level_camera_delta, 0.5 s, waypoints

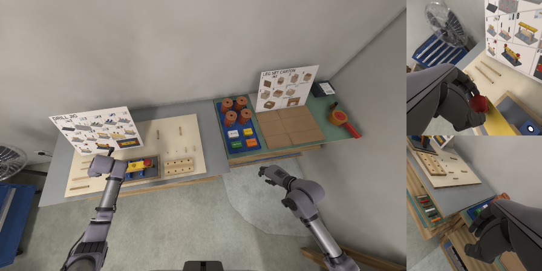R 320 740 90, 0 100 0, -57 0 82, 22, tips 15 29 124, 22 66 126, 5 65 125, -11 40 66, -27 38 60. L -534 771 145, -1 100 1, 100 1 -3, 31, tips 14 -21 124, 22 -68 125, 5 -67 125, -12 -43 56, -28 -40 50. Base. Head 0 66. Camera 928, 0 91 41, 100 0 0

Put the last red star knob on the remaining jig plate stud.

R500500500500500500499t500501500i500501500m500500500r500500500l500500499 L500501500499605500484t504465488i499518494m500515494r500500500l500500500 B500500500
